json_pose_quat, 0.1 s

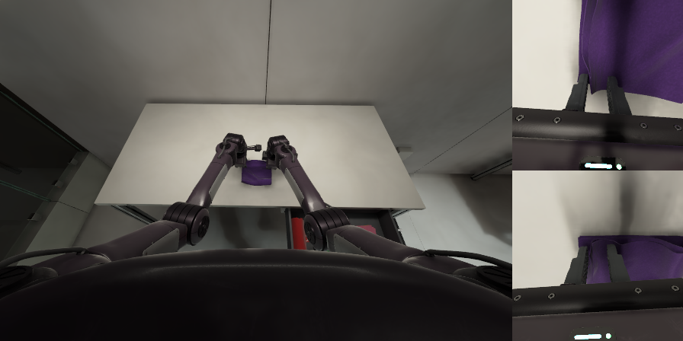R 617 -63 906, 22 11 -97, -98 6 -21, 25. L 624 57 907, 20 -14 -97, -98 6 -21, 25. Base. Head 0 58. Camera 126 0 1640, 53 0 -85, 0 -100 0
{"right": {"position": [0.617, -0.063, 0.906], "rotation": [0.116, -0.683, 0.720, -0.036], "gripper": 0.025}, "left": {"position": [0.624, 0.057, 0.907], "rotation": [0.026, -0.677, 0.726, -0.118], "gripper": 0.025}, "base": [0.000, 0.000, 0.000], "head": [0.000, 1.013]}

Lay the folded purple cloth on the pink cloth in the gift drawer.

{"right": {"position": [0.617, -0.062, 0.907]}, "head": [0.000, 1.012]}
